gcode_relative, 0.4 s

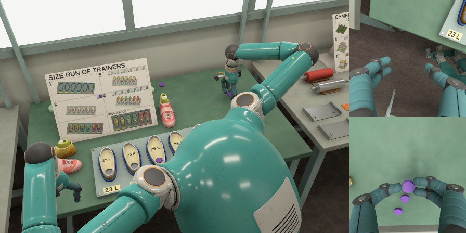R 342 -477 35, -1 0 -100, 86 -50 -1, 21, tips 0 -20 129, 12 18 130, -12 18 130. L 304 418 147, 1 0 -100, -24 -97 0, 72, tips 0 45 146, 12 -44 147, -12 -44 146. Base. Camera -346 556 1015, 53 -51 -67, -71 -70 -2

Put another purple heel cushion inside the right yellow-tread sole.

T1 G91 G1 X2.4 Y98.0 Z57.3 A1.3 B2.0 C0.0 S17.6
T1 M100 (thumb) 0.0 1.6 0.1
T2 G91 G1 X0.0 Y0.0 Z0.0 A0.0 B0.0 C0.0 S72.6
